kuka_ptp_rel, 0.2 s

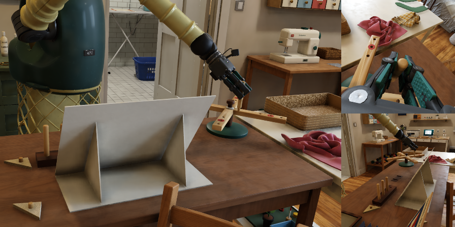R joints 127 -1 34 85 71 20 92, 964 143 199, 72 26 -64, 34 -94 0, 15. Torso joints 577. Camera 1692 -1020 567, -64 69 -33, 71 70 8

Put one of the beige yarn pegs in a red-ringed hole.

PTP_REL {A1 -1.24, A2 -3.45, A3 -1.56, A4 -4.93, A5 7.76, A6 -4.95, A7 -8.29}
GRIP(0.3)
SET_torso({t1 0.8})
